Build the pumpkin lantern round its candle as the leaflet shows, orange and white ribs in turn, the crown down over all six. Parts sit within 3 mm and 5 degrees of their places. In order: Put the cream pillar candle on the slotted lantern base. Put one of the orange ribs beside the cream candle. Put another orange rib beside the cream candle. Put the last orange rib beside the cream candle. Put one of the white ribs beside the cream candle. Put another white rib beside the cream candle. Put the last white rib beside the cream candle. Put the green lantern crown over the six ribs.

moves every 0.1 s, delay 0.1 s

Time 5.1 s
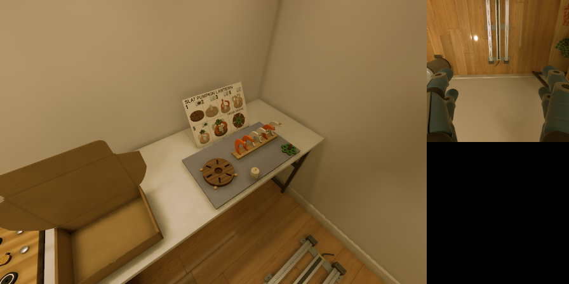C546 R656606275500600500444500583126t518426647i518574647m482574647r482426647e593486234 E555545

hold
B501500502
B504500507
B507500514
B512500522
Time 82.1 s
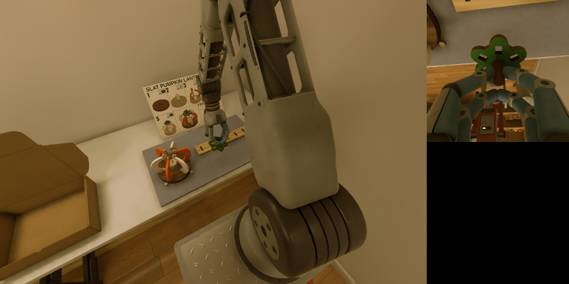C551 R501641365522591464587499550009t518490645i518514645m482504642r482495642e505503343 E473551

R432480482499477500500
R432481480499476500500
R432482481500476501500
R437485482500478501500
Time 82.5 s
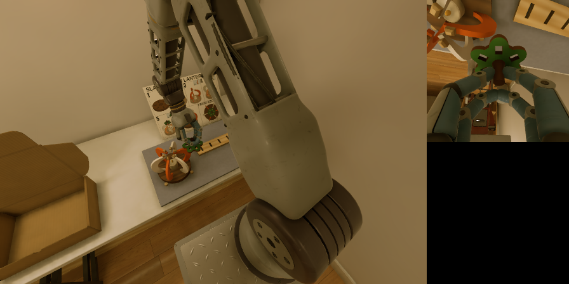C551 R477634359531590471568500573009t518490645i518514645m482504642r482495642e491501333 E473551

R444490484500481500500
R460501489499486500500
R476510493499492501500
R490512498500497501500
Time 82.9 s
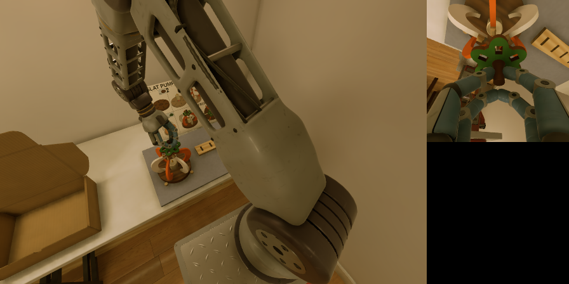C551 R457632354538590480548500588009t518490645i518514645m482504642r482495642e478502324 E473551

R497508499
hold
hold
hold
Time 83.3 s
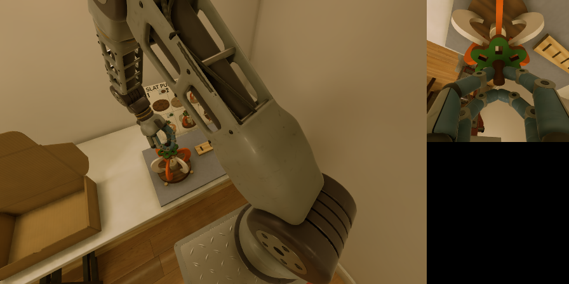C551 R456635353537591480547500588009t518490645i518514645m482504642r482495642e475504324 E473551

R500500500
R500502500
R499505500500501500500
R499506500500502500500
R499506500
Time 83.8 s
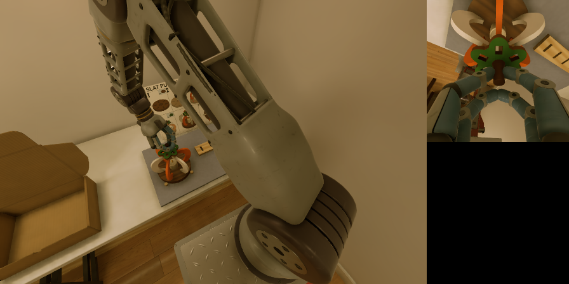C551 R455636353537591480548500588009t518490645i518514645m482504642r482495642e475505325 E473551

R500506500500501500500
R500506500
R500506500
R499506500
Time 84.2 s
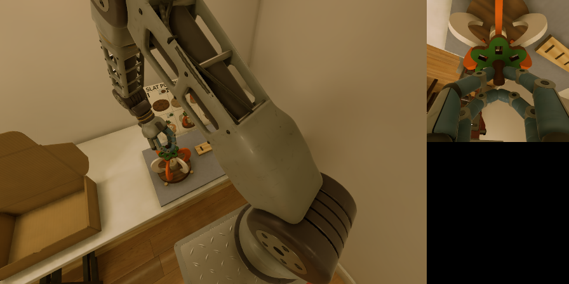C551 R455639353537591479549500587009t518490645i518514645m482504642r482495642e474507326 E473551

R500506500
R500506500
R500506500
R500506500
